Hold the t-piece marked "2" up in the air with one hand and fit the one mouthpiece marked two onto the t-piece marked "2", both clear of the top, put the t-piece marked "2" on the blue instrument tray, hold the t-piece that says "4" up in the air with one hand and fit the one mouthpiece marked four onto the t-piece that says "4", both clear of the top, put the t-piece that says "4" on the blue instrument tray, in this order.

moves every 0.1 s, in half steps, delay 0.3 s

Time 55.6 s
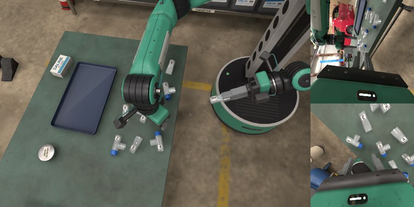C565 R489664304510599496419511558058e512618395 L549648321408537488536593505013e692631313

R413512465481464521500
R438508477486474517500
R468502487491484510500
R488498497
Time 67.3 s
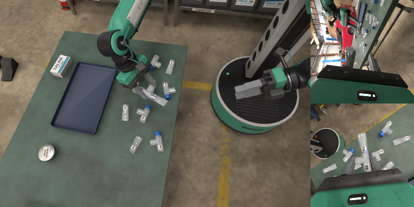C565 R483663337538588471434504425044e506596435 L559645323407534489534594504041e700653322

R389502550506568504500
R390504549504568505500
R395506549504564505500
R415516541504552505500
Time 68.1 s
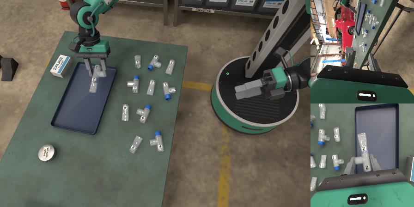C565 R436667357495591459401501513044e507591438 L559646323407534489534594504041e700653322

R505526502
R505510502
hold
hold
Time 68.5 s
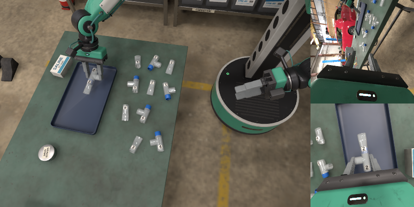C565 R433676358492592461402500521044e506596436 L559646323407534489534594504041e700653322

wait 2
R503498501
R504502500
R504506500
R503506503
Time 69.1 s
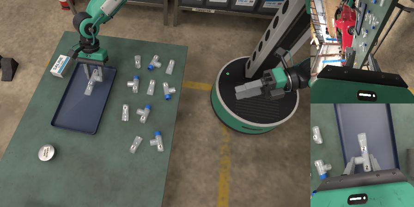C565 R433678358492592461402500521044e506596436 L559646323407534489534594504041e700653322

R503506503
R503508501
R503508501501498502500
R504506500
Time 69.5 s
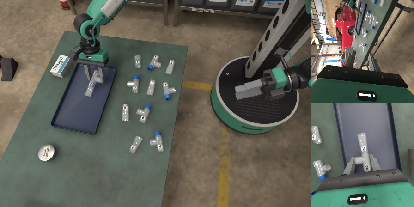C565 R433679358492592461402500521044e506598436 L559646323407534489534594504041e700653322

R503496503500500500500
hold
hold
hold
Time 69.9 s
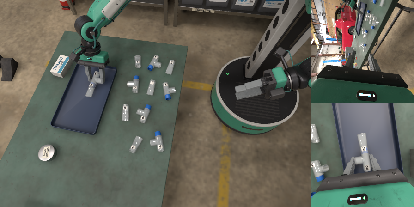C565 R433681358492592461402499520044e506599435 L559645323407534489534594504041e700653322

hold
hold
R503496501498500501514
R504498500
R505498502
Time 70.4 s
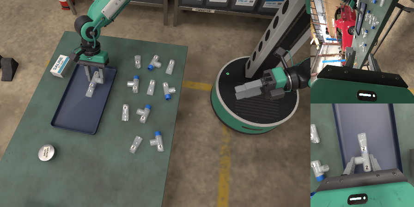C565 R433681358492592461402500520044e506599435 L559646323407534489534594504041e700653322

R503488503
R502476504
R506460499503498501500
R515446494504498500500
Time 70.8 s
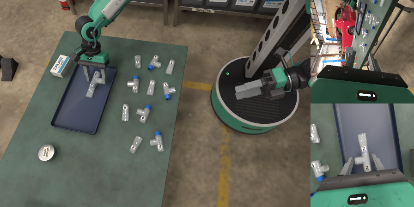C565 R434681358492591460402500520058e506598436 L559646323407534489534594504041e700653322

R530446478508496499500
R549460462516492497500
R565476444523488497500
R574488434527488497500
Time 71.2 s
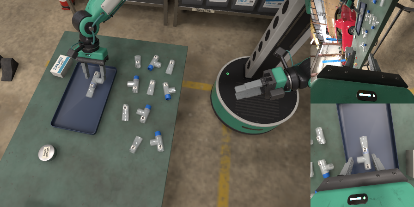C565 R435672356492592463402499519058e506594437 L559646323407534489534594504041e700653322

R580492427530488498500
R581492426530486498500
R573496436525488498500
R563504445522490499500
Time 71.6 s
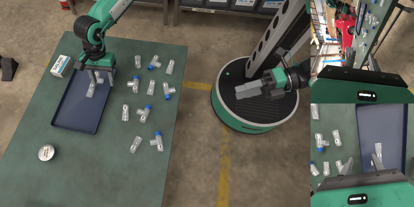C565 R449668343497598479401499510058e506606427 L559646323407534489534594504041e700653322

R543510464515492500500
R524514481508496499500
R511510495504498498500
R504502500
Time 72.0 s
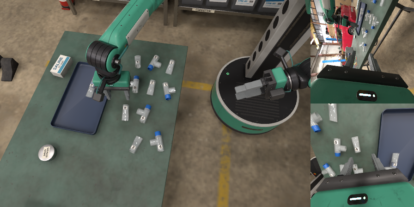C565 R464668329499600497400499502058e508615412 L559646323407534489534594504041e700653322

hold
hold
hold
R503512501500502500484
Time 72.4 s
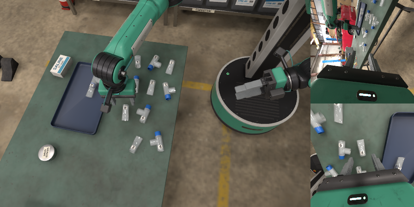C565 R465671327500600500400500500058e509616410 L559646323407534489534594504041e700653322

R503528501
R503542501
R501546502
R501538502
R503526501
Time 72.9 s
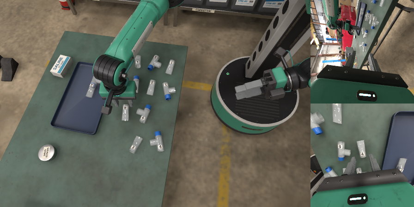C565 R465677327500600500400500501042e509618410 L559646323407534489534594504041e700653322

R503512501
hold
hold
R503496503
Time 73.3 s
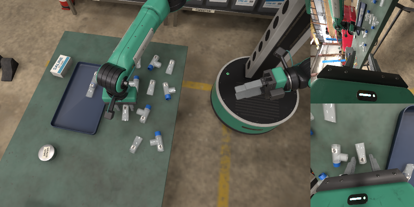C565 R465683327500600500400500501042e510621409 L559646323407534489534594504041e700653322

hold
R503496501500500500460
R503496501500500500460
R503498501500500500464
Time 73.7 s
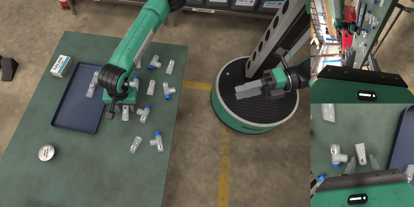C565 R465683327500600500400500501042e510621409 L559646323407534489534594504041e700653322

R502498504
R502494504
R502482504
R504468500
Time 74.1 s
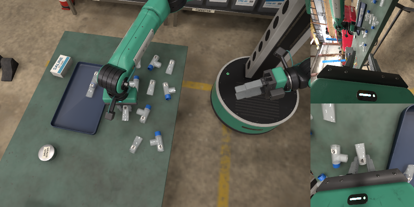C565 R465683327500600500400500501023e510621409 L559646323407534489534594504041e700653322

R520452500497490499500
R540440498494478496500
R572446495491458489500
R603458493487438484500
